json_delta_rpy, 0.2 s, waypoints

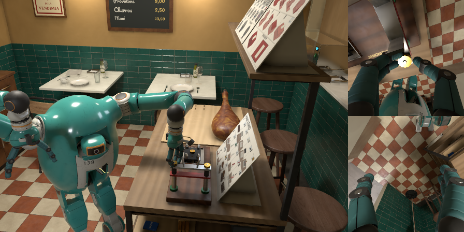R 301 -321 1194, 0 0 -100, 0 100 0, 126, tips 0 -75 146, 12 74 147, -12 74 147. L 482 192 1062, 0 -1 -100, 32 -95 0, 24, tips 0 23 144, 12 -15 145, -12 -22 146. Base. Camera 1226 -531 1767, -65 63 -42, 69 73 1

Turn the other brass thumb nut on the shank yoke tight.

{"right": {"position": {"x": -0.5, "y": -0.2, "z": 0.2}, "index": {"index_x": 0.0, "index_y": -0.1, "index_z": 0.0}, "middle": {"middle_x": 0.0, "middle_y": -0.1, "middle_z": 0.0}}, "left": {"position": {"x": -1.4, "y": 0.0, "z": -0.1}, "rotation": {"roll": 0.0, "pitch": 0.0, "yaw": 21.0}, "grip": 0.18, "thumb": {"thumb_x": 0.0, "thumb_y": -2.1, "thumb_z": -0.4}, "index": {"index_x": 0.0, "index_y": -0.7, "index_z": 0.2}, "middle": {"middle_x": 0.0, "middle_y": 0.0, "middle_z": -0.1}}}
